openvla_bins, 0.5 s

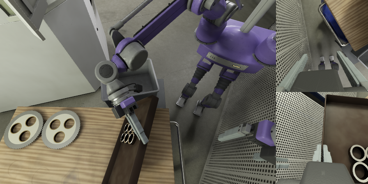R 17 150 414, 48 88 -1, -47 26 84, 4. L 273 147 349, 5 46 89, -85 -45 28, 80. Camera 1402, -5 -46 -89

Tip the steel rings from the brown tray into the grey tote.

108 112 111 120 150 116 0 128 128 128 128 128 128 255
